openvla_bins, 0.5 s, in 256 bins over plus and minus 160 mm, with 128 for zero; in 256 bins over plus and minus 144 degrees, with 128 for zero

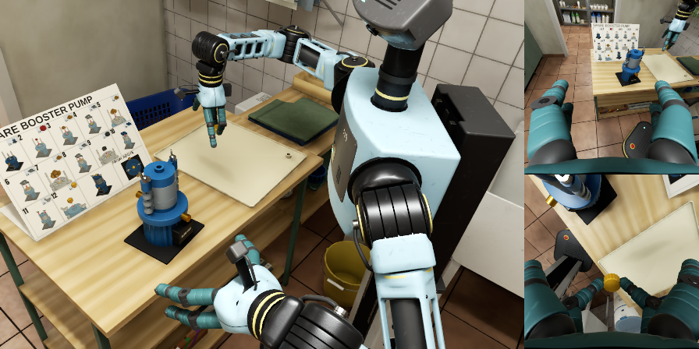R -138 -125 1135, -8 77 63, -37 -61 70, 112, tips 19 -92 115, 19 92 115, -19 18 130, -19 -18 131. L -74 142 597, -60 -14 79, 76 -42 50, 112, tips 19 66 131, 19 -66 131, -19 -66 131, -19 66 131. Base. Camera 1670, 8 -78 -62

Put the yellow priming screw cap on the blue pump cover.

89 156 77 132 94 101 255 128 128 128 128 128 128 128 128 128 128 128 128 128 128 128 128 128 128 255 128 128 128 128 128 128 128 128 128 128 128 128 128 128 128
